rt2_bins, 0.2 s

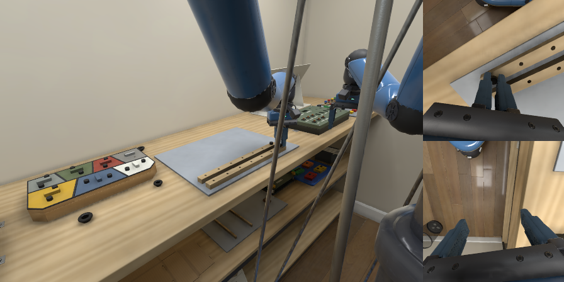R 456 -353 88, 0 0 -100, 74 67 0, 94. L 499 -122 42, 0 0 -100, 18 98 0, 12. Base. Camera -189 230 364, 92 -13 -38, -16 -98 -6

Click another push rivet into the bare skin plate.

0 128 128 128 128 128 128 0 129 132 144 128 128 130 255 128 128 128
